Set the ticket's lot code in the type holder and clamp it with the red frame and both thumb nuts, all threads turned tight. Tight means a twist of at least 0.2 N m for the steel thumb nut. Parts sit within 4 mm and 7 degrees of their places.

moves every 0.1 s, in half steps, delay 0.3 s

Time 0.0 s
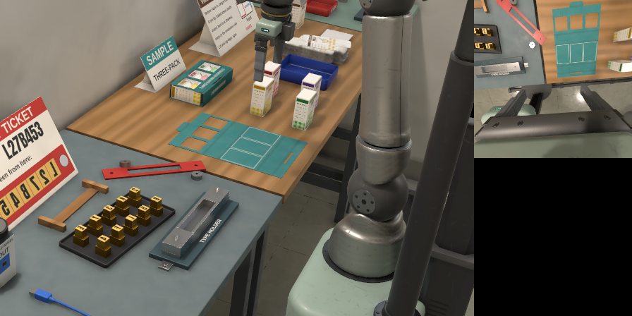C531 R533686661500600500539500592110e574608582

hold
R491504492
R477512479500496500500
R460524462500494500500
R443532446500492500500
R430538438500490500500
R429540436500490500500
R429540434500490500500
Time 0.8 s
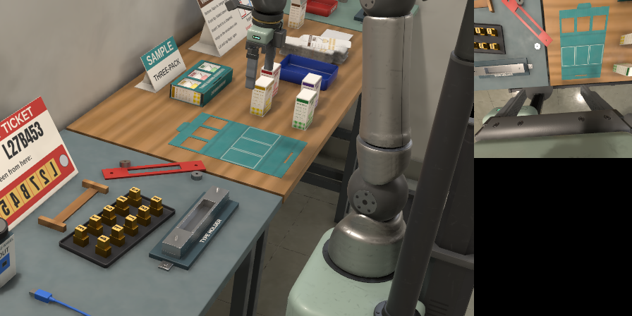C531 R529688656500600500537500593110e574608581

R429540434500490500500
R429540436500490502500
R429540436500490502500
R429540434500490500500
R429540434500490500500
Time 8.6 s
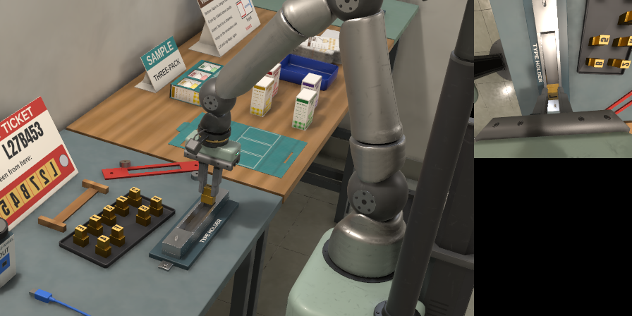C531 R505738608500600500408500539018e561612585

R500510500
R500510502
R500508502
R502508502
R502508502
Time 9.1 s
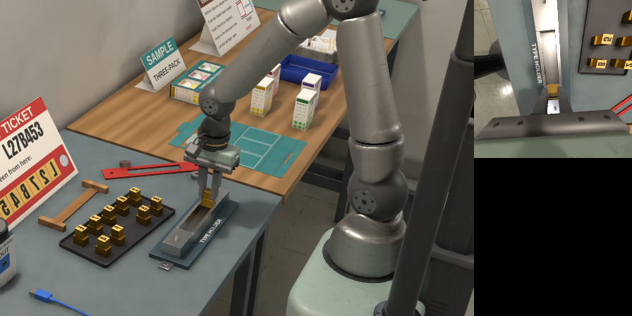C531 R505740609500600500408500539018e559612586

R502508502
R502508502
hold
hold
R500500502
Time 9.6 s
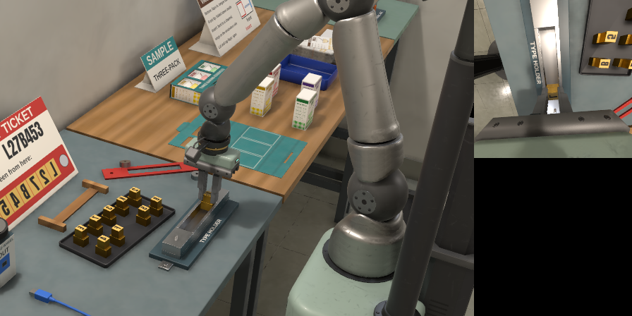C531 R505743609500600500408500539018e557613587

hold
hold
R500500502500500500518
hold
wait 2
R500500498
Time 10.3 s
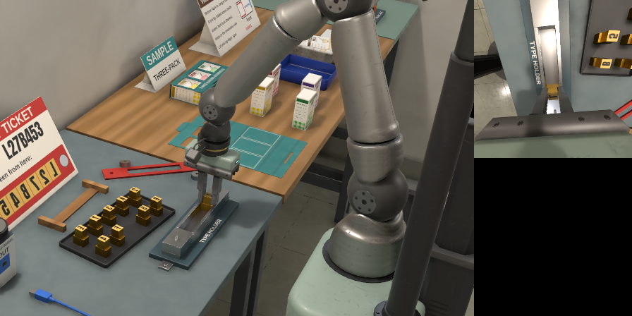C531 R505743609500600500408500539035e557613588

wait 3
R500480500
R494462501
R462462505500504500500
R426474512500506500500
R406488515500508500500
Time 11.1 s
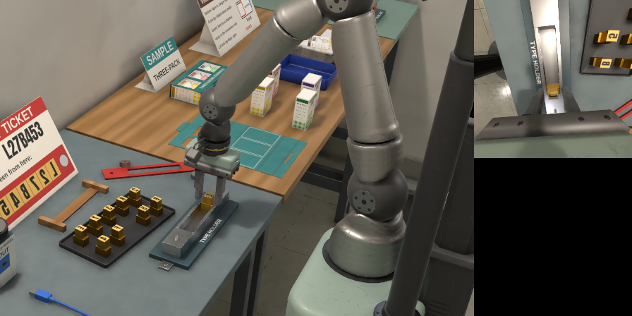C531 R505742609500600500408500539036e558613587

R399496515500508500500e433530518
R395500515500508500500
R400502514500510500500
R410510515500510502500
R424518512500506502500
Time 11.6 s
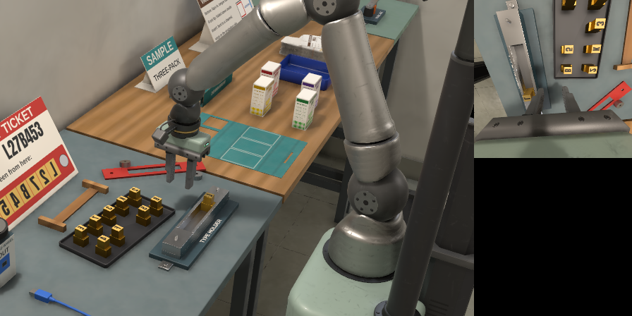C531 R486735612500600500410500544036e549617589

R456522506
R483522503502502500500
R498516502
R500508500
hold
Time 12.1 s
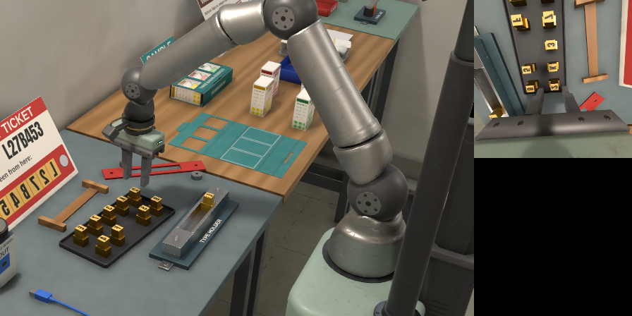C531 R464739615500600499413501550036e534626594

hold
R500500500
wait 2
R500514500
R500528498
R500532498
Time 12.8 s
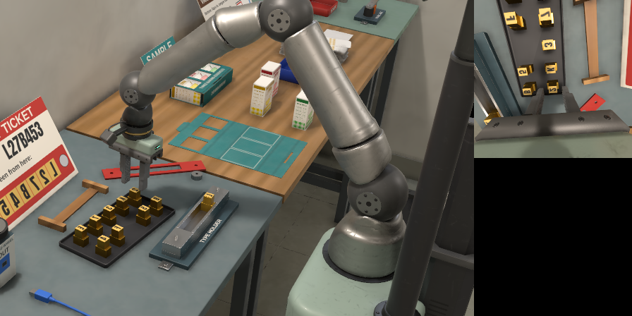C531 R464741615500600500414500550036e532627594

R500526500
R500516500
hold
R500500500
R500500500500500500464
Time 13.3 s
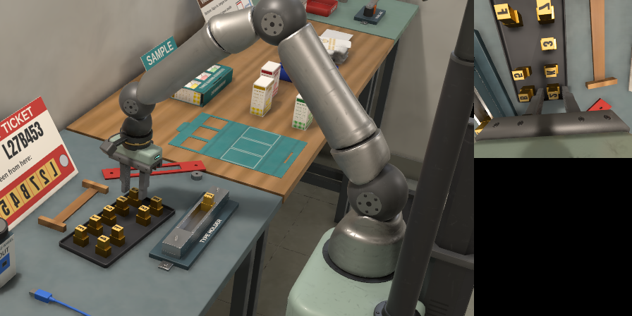C531 R464748615500600500414500550036e530630595

hold
hold
hold
hold
hold
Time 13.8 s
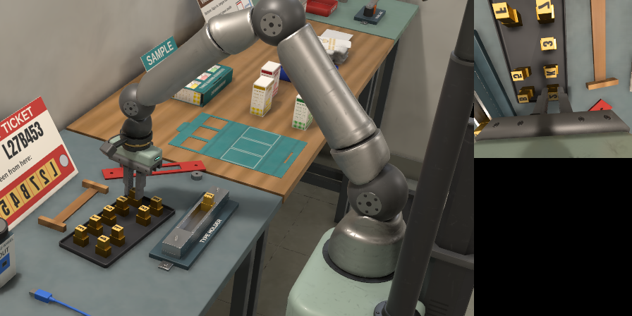C531 R464748615500600500414500550018e529630595

R500482500
R502462500
R509436498
R522422494500498500500
R550436485500494500500
R575462478500492500500
R587484472500492500500
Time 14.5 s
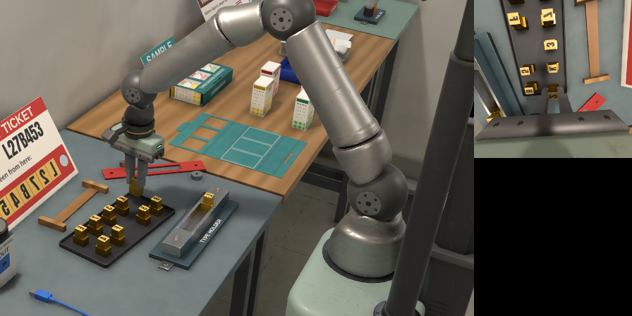C531 R465738615500600500413500550018e534626594

R591494469498492500500
R593500471498492498500
R591502472500492498500
R577514478500492500500
R560526485500494500500
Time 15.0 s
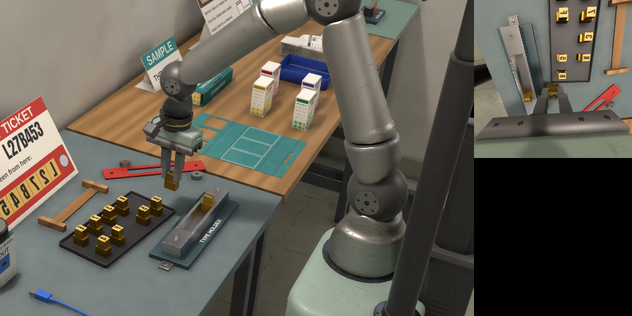C531 R487731608500600500410500544018e552615586

R534528494
R512522500
R502514502
R500508502
hold
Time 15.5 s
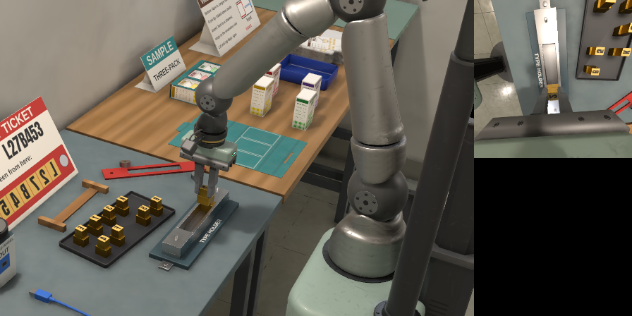C531 R503735604500600500408500539018e561611582

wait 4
R502500500
R502504500
R500508500
R500510500
R500510500
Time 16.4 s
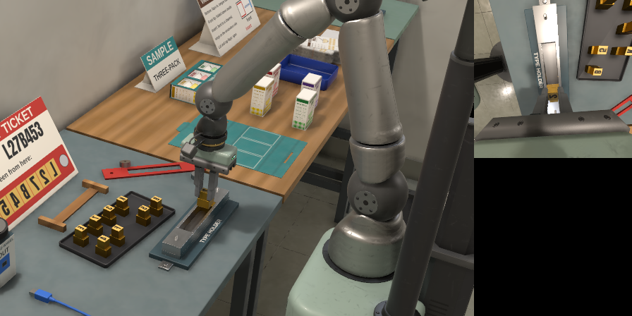C531 R503737604500600500408500539018e560611583

R500508502
R500508502
R502508502
R502508502
R502508502
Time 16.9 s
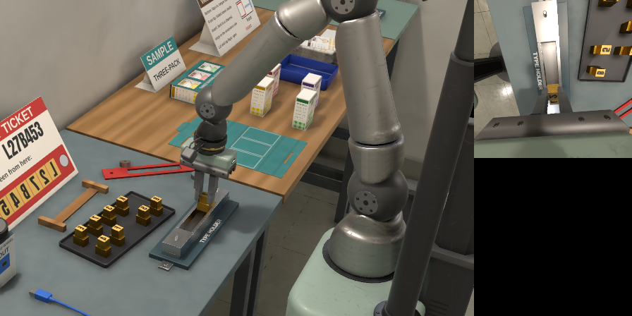C531 R503740604500600500408500539018e558612584

R502508502
R502508502
R500506502
hold
hold
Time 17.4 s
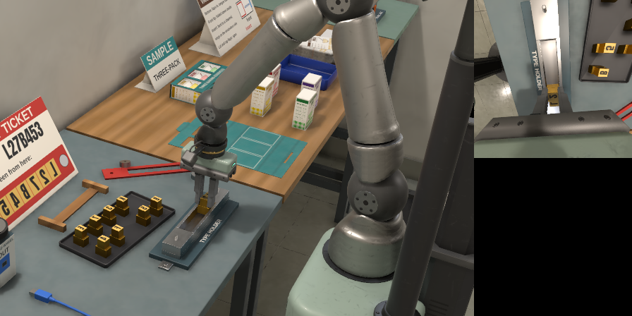C531 R504743605500600500408500539018e557613585

R502500500500500500518
hold
hold
hold
hold
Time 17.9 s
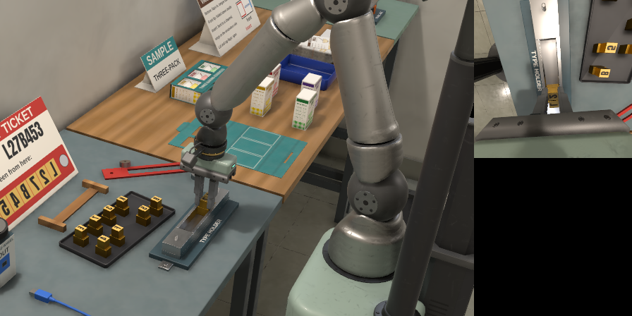C531 R504743605500600500408500539027e556613586

hold
R500482500
R494466499
R465464489500502500500
R435472479500504500500
R416484472500504500500
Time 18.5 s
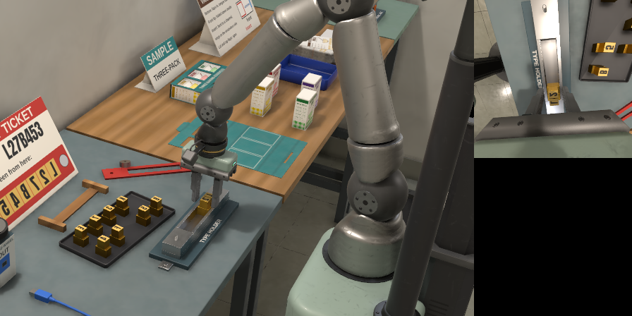C531 R504741605500600500408500539036e557613585

R410494469500506500500
R406500468500506500500
R406500468500506500500
R408500468500506500500
R408502468500506502500
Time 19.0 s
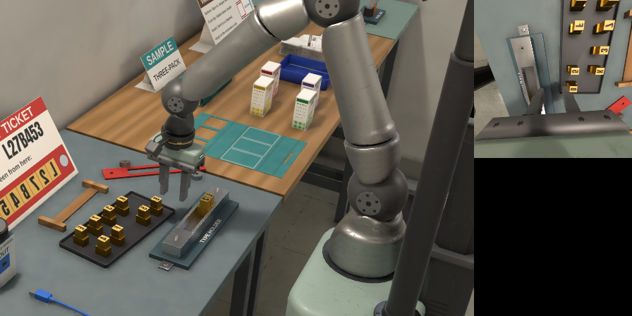C531 R484736598500600500410500543036e551615584

R406502468500506502500
R408502470500506500500
R420510473500504500500
R435518477500504502500
R461522489
